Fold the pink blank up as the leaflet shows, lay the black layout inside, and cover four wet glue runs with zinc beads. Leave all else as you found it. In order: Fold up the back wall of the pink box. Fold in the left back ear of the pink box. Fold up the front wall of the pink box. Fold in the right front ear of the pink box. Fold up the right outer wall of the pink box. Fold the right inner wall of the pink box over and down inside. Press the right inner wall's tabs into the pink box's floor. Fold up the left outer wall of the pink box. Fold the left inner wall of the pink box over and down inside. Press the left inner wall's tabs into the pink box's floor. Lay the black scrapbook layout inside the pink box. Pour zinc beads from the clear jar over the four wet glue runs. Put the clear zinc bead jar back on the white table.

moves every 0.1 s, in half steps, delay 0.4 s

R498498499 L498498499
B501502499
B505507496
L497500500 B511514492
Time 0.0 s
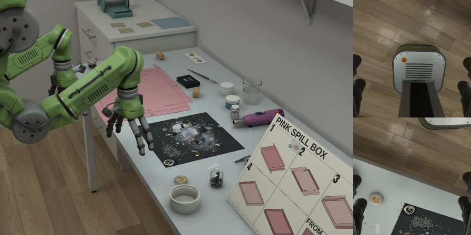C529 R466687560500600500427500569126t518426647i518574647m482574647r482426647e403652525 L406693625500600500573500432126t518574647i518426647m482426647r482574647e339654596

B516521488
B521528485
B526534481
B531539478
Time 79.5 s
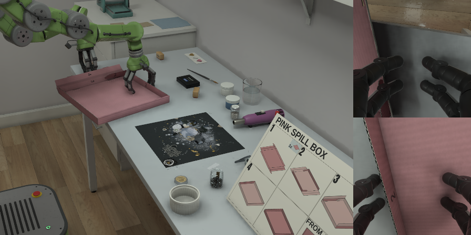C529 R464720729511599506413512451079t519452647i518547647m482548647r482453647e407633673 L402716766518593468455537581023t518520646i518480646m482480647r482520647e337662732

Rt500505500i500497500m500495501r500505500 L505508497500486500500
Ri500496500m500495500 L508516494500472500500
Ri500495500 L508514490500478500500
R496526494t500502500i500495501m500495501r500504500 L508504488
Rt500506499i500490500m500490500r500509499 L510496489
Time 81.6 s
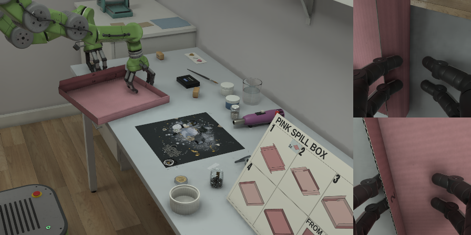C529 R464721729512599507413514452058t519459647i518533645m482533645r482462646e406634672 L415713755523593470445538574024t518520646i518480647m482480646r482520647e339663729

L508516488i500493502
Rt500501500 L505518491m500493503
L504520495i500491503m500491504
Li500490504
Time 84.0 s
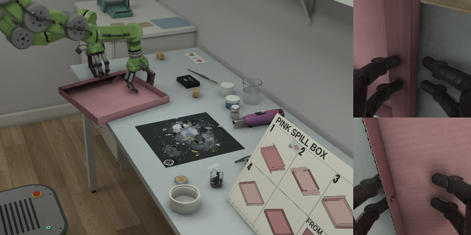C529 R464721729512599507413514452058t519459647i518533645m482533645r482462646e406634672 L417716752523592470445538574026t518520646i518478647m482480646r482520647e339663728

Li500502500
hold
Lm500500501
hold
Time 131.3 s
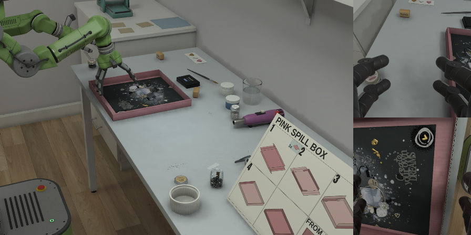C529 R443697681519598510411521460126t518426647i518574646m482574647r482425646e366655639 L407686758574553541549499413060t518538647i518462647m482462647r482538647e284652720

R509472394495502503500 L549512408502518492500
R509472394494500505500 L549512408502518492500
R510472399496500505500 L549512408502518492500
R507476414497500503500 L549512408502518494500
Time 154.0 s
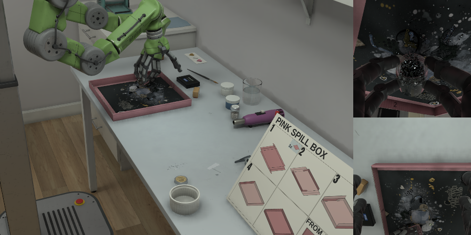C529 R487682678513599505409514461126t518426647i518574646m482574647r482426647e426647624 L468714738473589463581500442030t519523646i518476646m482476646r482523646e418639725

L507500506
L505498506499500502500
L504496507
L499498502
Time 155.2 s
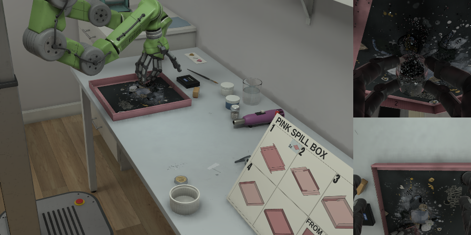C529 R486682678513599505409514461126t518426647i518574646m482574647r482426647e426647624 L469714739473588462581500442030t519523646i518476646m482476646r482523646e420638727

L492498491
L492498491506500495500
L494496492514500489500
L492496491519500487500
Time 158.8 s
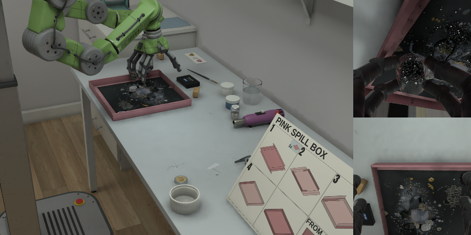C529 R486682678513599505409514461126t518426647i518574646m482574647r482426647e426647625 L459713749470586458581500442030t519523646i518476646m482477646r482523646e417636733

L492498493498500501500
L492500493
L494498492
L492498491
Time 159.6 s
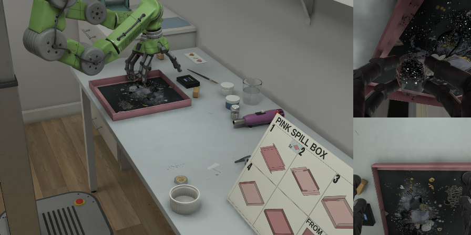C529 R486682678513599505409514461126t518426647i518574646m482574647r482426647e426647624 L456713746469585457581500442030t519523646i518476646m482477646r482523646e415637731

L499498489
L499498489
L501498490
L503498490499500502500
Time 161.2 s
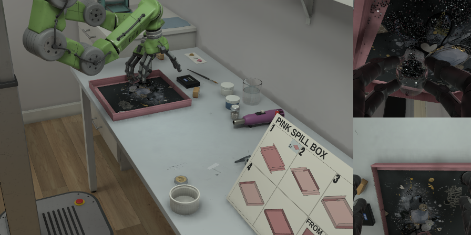C529 R486682678513599505409514461126t518426647i518574646m482574647r482426647e426647624 L458713739467583455581500442030t519523646i518476646m482477646r482523646e416638728

L501498490
L498498491507500496500
L497496491516500490500
L494494492519500485500
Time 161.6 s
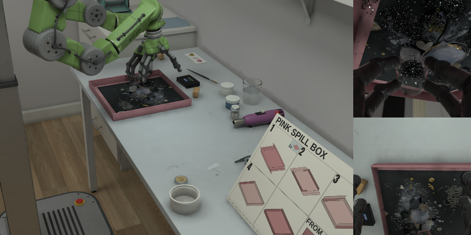C529 R486682678513599505409514461126t518426647i518574646m482574647r482426647e426647624 L458713737467583454581500441030t519523646i518476646m482477646r482523646e416638727

L492492491519500487500
L493494494511500493500
hold
hold
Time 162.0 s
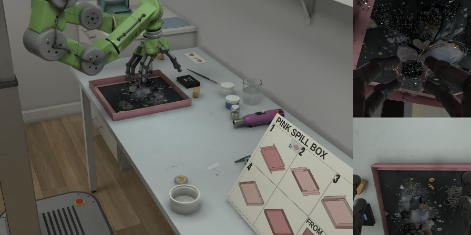C529 R486682678513599505409514461126t518426647i518574646m482574647r482426647e426647624 L458713736473588462581500442030t519523646i518476646m482477646r482523646e409641722

hold
hold
hold
hold
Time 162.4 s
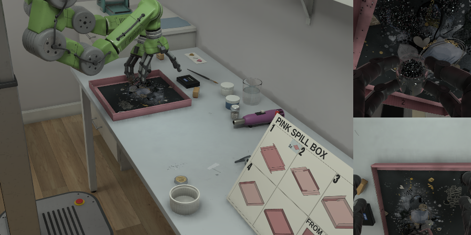C529 R486682677513599505409514461126t518426647i518574646m482574647r482426647e426647625 L458712735476591466581500442030t519523646i518476646m482477646r482523646e406643719

L515498471498500501500
L530500442495500503500
L538500430494500505500
L538500430492500506500
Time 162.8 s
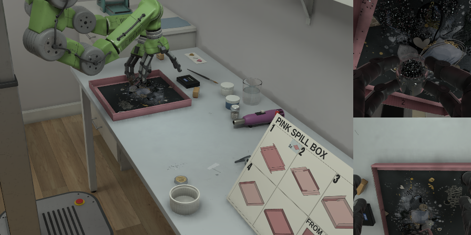C529 R486681677513599505409514461126t518426647i518574646m482574647r482426647e426647624 L458712735476591466581500442030t519523646i518476646m482477646r482523646e406643719

L536500429492500506500
L536500429493500504500
L536498429493500504500
L534498435493500504500
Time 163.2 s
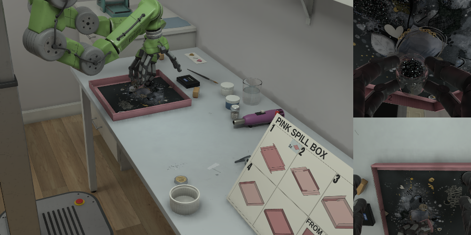C529 R486682678513599505409514461126t518426647i518574646m482574647r482426647e426647625 L465713722472588463581501441030t519523646i518476646m482477646r482523646e412643717

L522500461490498505500
L510502488488498507500
L501500498
L497498495496500501500
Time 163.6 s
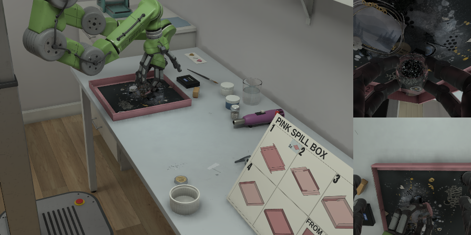C529 R486681677513599505409514461126t518426647i518574646m482574647r482426647e426647624 L473713708468585458581501441030t519523646i518476646m482477646r482523646e420642714

L497498491
L498498491
L499498489
L499498489498500501500
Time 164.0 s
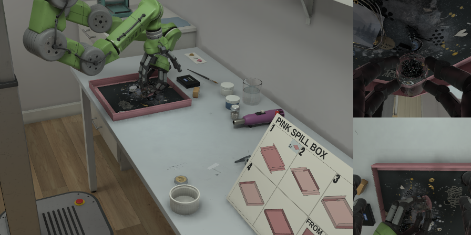C529 R486682678513599505409514461126t518426647i518574646m482574647r482426647e426647624 L474713705466581453581500441030t519523646i518476646m482477646r482523646e424640715

L497498491
L494498492
L492498493
L492498493498500501500
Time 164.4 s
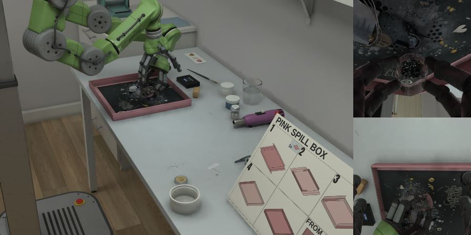C529 R486681677513599505409514461126t518426647i518574646m482574647r482426647e426647624 L474713703465581452581500441030t519523646i518476646m482477646r482523646e424640714

L492498493
L491498495
L490498497
L489500497499500502500
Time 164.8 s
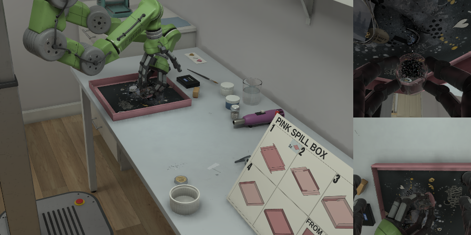C529 R486682677513599505409514461126t518426647i518574646m482574647r482426647e426647624 L473713702465580451581500441030t519523646i518476646m482477646r482523646e423641713

L489500497498500501500
L490498497498500501500
hold
hold
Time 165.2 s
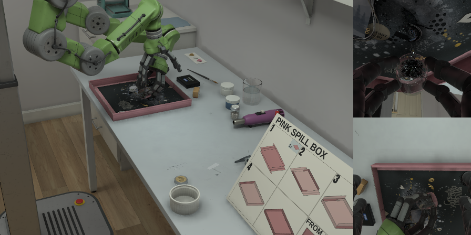C529 R486682677513599505409514461126t518426647i518574646m482574647r482426647e426647624 L471713701464579451581500441030t519523646i518476646m482477646r482523646e422641713

L500498500
L503498503
L507498504
L507498504498500501500
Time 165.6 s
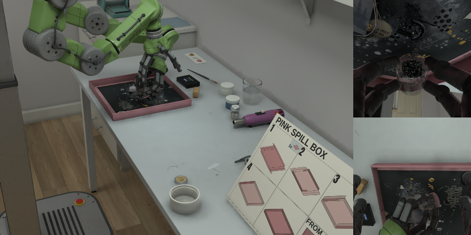C529 R486682677513599505409514461126t518426647i518574646m482574647r482426647e426647624 L470713701464579450581500441030t519523646i518476646m482477646r482523646e421642713

L507498506
L507498506
L505498506
L502498507
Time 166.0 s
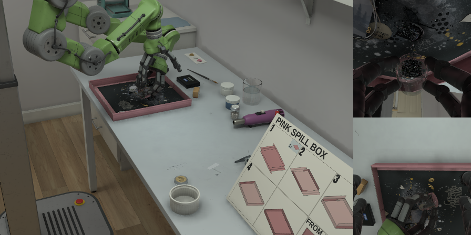C529 R486682677513599505409514461126t518426647i518574646m482574647r482426647e426647624 L472713702463578449581500441030t519523646i518476646m482477646r482523646e424640714

L502498509
L503498509
L504500507
L504498507
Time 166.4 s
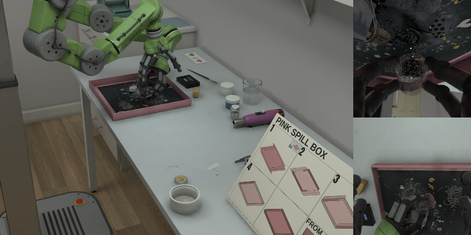C529 R486682677513599505409514461126t518426647i518574646m482574647r482426647e426647624 L473713703463578449581500441030t519523646i518477646m482477646r482523646e426639715

L498498501507500496500
L495494496516500490500
L492494491519500485500
L492490491517500486500
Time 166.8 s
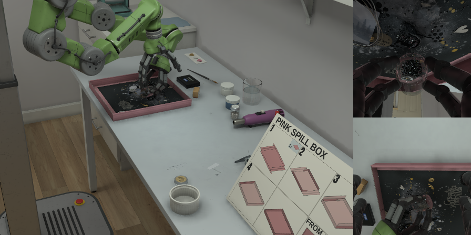C529 R486682677513599505409514461126t518426647i518574646m482574647r482426647e426647624 L474713705463578449581500441030t519523646i518477646m482477646r482523646e428638716

L493494494511500493500
L499498498505500497500
hold
hold
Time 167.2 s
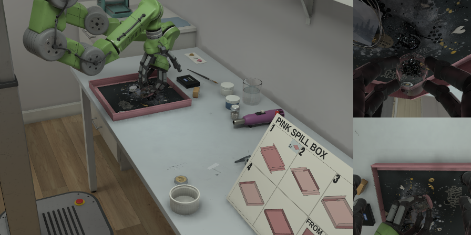C529 R486681677513599505409514461126t518426647i518574646m482574647r482426647e426647624 L474712704470586459581500441030t519523646i518477646m482477646r482523646e419643712

hold
hold
hold
hold
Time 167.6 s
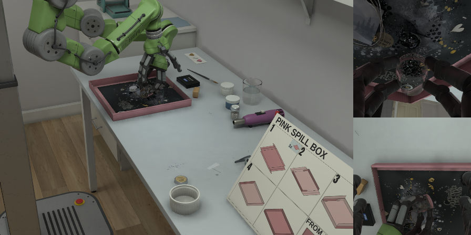C529 R486682678513599505409514461126t518426647i518574646m482574647r482426647e426647625 L474712704471587461581500441030t519523646i518477646m482477646r482523646e418643711

L498498499
hold
hold
hold
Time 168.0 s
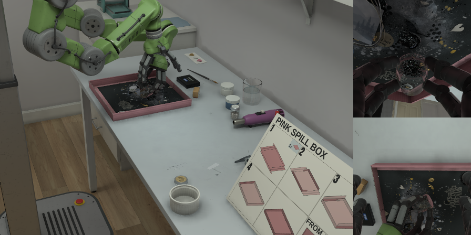C529 R486681677513599505409514461126t518426647i518574646m482574647r482426647e426647624 L474712704471587461581500441030t519523646i518477646m482477646r482523646e418643711

hold
hold
hold
hold
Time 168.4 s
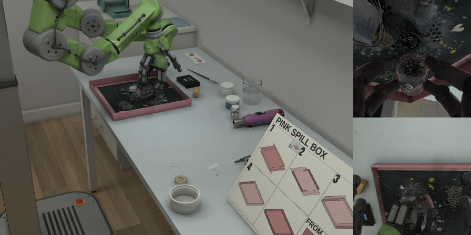C529 R486682677513599505409514461126t518426647i518574646m482574647r482426647e426647624 L474712704471587461581500441030t519523646i518477646m482477646r482523646e418643711

hold
hold
hold
hold
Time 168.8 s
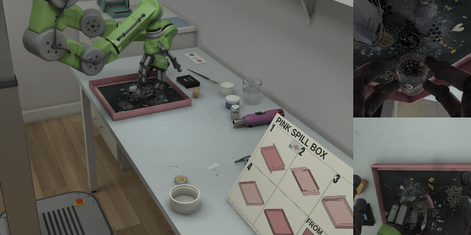C529 R486682677513599505409514461126t518426647i518574646m482574647r482426647e426647624 L474712704471587461581500441030t519523646i518477646m482477646r482523646e418643711

hold
hold
hold
hold
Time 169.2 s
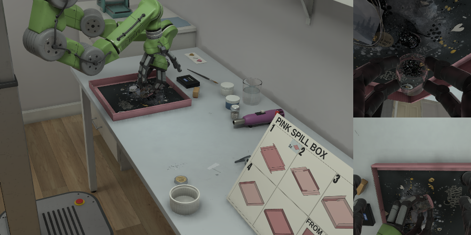C529 R486682677513599505409514461126t518426647i518574646m482574647r482426647e426647624 L474712704471587461581500441030t519523646i518477646m482477646r482523646e418643711

hold
hold
hold
hold
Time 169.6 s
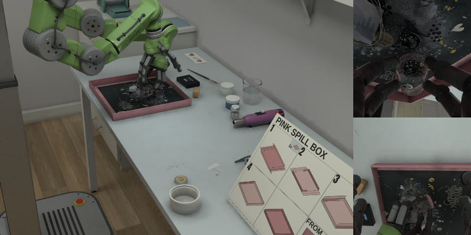C529 R486682677513599505409514461126t518426647i518574646m482574647r482426647e426647624 L474712704471587461581500441030t519523646i518477646m482477646r482523646e418643711

hold
hold
hold
hold
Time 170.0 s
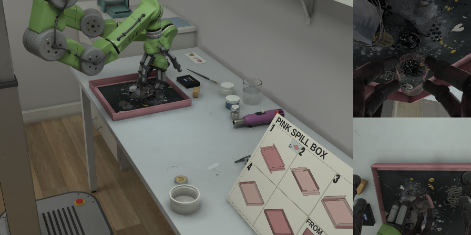C529 R486682677513599505409514461126t518426647i518574646m482574647r482426647e426647624 L474712704471587461581500441030t519523646i518477646m482477646r482523646e418643711

hold
hold
hold
L498494499506500495500
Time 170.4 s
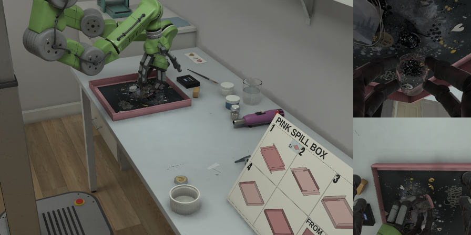C529 R486682677513599505409514461126t518426647i518574646m482574647r482426647e426647624 L474712704471587461581500441030t519523646i518477646m482477646r482523646e418643711

L496492501514502489500
L494488500522504482500
L493484502527504479500
L495484503530504478500
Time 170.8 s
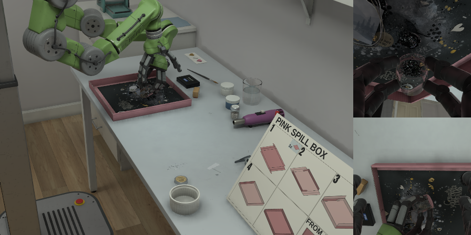C529 R486682677513599505409514461126t518426647i518574646m482574647r482426647e426647624 L474712704472588462581500441030t519523646i518477646m482477646r482523646e417643711

L495484503530504478500
L497486503530506476500
L498486506530506476500
L498484508528506475500
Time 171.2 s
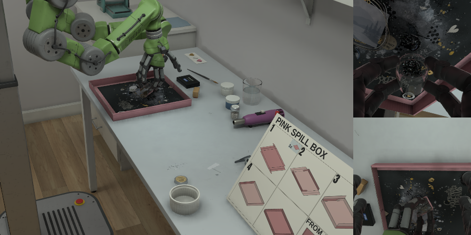C529 R486681677513599505409514461126t518426647i518574646m482574647r482426647e426647624 L473709705487598482579499439030t519523646i518477646m482477646r482523646e407647706

L498484512528506475500
L503482518526508474500
L504482522526508475500
L505482526525508474500
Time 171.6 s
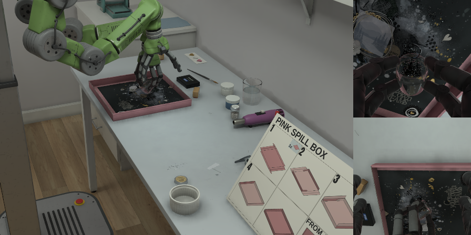C529 R486682677513599505409514461126t518426647i518574646m482574647r482426647e426647625 L474706708505600504576499435030t519523646i518477646m482477646r482523646e395651701

L507484527525510472500
L508484529525510472500
L508484529525510472500
L508482529525510472500
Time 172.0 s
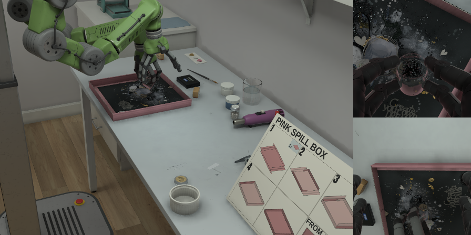C529 R486682677513599505409514461126t518426647i518574646m482574647r482426647e426647625 L475702712521596519573498431030t519523646i518477646m482477646r482523646e385654700

L508482529525510472500
L508482529526510470500
L508484529528510471500
L508484529527510473500
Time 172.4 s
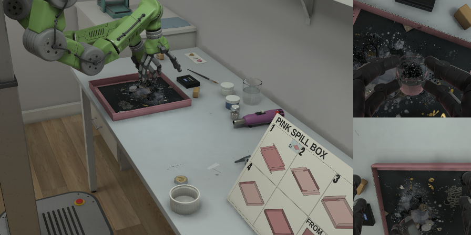C529 R486682677513599505409514461126t518426647i518574646m482574647r482426647e426647625 L478698720544583535566497425030t519523646i518477646m482477646r482523646e375657700

L508484529525510472500
L505486525520510477500
L504492516516508482500
L502494509
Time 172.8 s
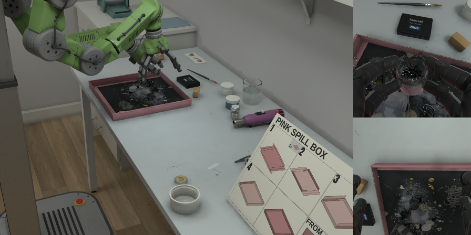C529 R486682677513599505409514461126t518426647i518574646m482574647r482426647e426647625 L480695726560567544560498420030t519523646i518477646m482477646r482523646e366659700

hold
hold
hold
hold
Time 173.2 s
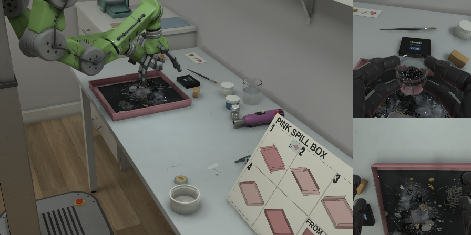C529 R486682677513599505409514461126t518426647i518574646m482574647r482426647e426647625 L482692730570553547556500417030t519522646i518477646m482477646r482523646e361660700

hold
hold
hold
hold
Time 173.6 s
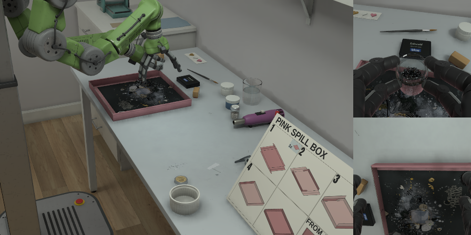C529 R486682677513599505409514461126t518426647i518574646m482574647r482426647e426647625 L482692730570553547556500417030t519522646i518477646m482477646r482523646e361660700

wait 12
Li500522493m500522492
hold
hold
hold
hold
hold
hold
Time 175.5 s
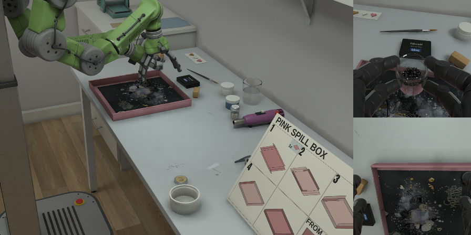C529 R486682677513599505409514461126t518426647i518574646m482574647r482426647e426647625 L482692730570553547556500417030t519522646i518477646m482477646r482523646e361660700

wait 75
L491502495494498505500i501523492
L481506492488494511500
L472510488484492520500
L465514483478492525500
L464514481475490528500
L464514481474490530500
L463514483474490530500
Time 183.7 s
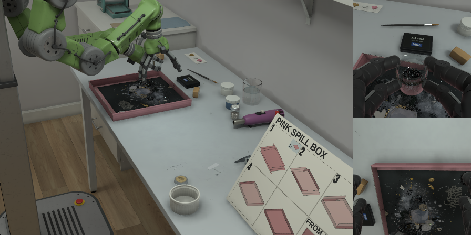C529 R486682677513599505409514461126t518426647i518574646m482574647r482426647e426647625 L478694728562564545559498420030t519522646i518477646m482477646r482523646e362659700

L463516483475490528500
L463516483475488528500
L463516483474488530500
L465514483474490530500
